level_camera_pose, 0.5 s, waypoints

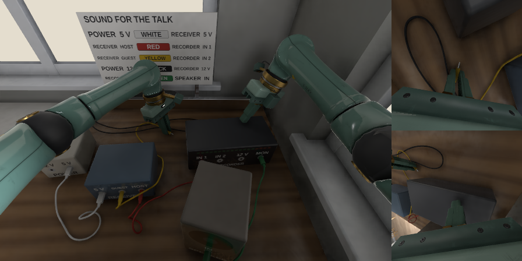R 154 371 429, -39 92 -5, 84 38 40, 0. L -107 463 470, 17 98 -11, -53 0 -85, 8. Base. Head 13 45. Camera 1263, 0 70 71, 100 0 0
R539593357461592495584538540000 L473616368517598489447500415008 B500500500 E500500

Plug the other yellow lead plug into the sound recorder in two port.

L480604352511599493465497406000 E498503
